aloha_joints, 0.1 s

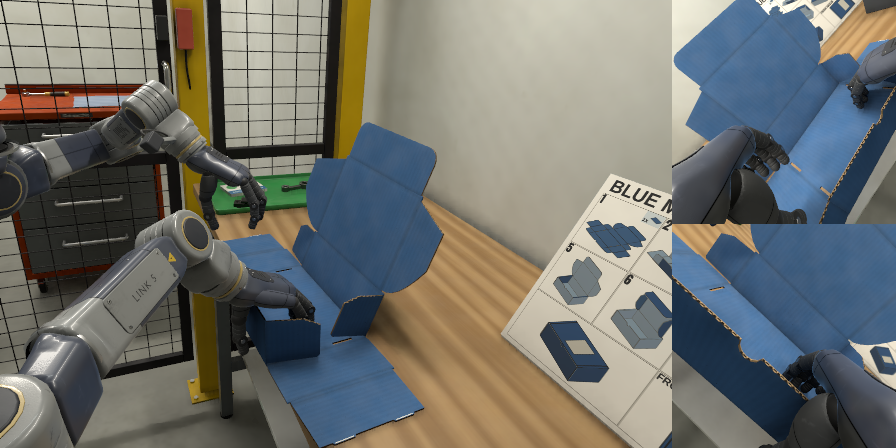R joints 37 94 -86 104 61 -64 52, 526 -58 862, 11 4 -99, 92 38 12, 75, tips 15 1 124, 20 92 126, 4 90 125, -13 93 122, -28 93 108. L joints 51 95 -62 111 73 -85 47, 483 147 962, 10 -5 -99, -97 21 -11, 53, tips 15 -13 125, 21 -81 126, 4 -81 126, -13 -81 122, -27 -83 109. Torso joints 400. Base. Camera 453 -670 1321, 24 88 -40, 97 -24 6
[0.883, 1.653, -1.079, 1.932, 1.282, -1.477, 0.821, 0.55, 0.015, -0.013, 0.125, 0.021, -0.081, 0.126, 0.004, -0.081, 0.126, -0.013, -0.081, 0.122, -0.027, -0.083, 0.109, 0.646, 1.635, -1.497, 1.813, 1.069, -1.109, 0.904, 0.78, 0.015, 0.001, 0.124, 0.020, 0.092, 0.126, 0.004, 0.090, 0.125, -0.013, 0.093, 0.122, -0.028, 0.093, 0.108, 0.400, 0.000, 0.000, 0.000]

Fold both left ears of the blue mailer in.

[0.924, 1.665, -1.069, 2.031, 1.237, -1.551, 1.025, 0.60, 0.015, -0.010, 0.125, 0.021, -0.083, 0.126, 0.004, -0.084, 0.126, -0.013, -0.084, 0.122, -0.027, -0.086, 0.109, 0.631, 1.623, -1.516, 1.779, 1.106, -1.115, 0.877, 0.82, 0.016, 0.001, 0.124, 0.021, 0.092, 0.126, 0.004, 0.100, 0.128, -0.013, 0.093, 0.122, -0.028, 0.093, 0.107, 0.400, 0.000, 0.000, 0.000]
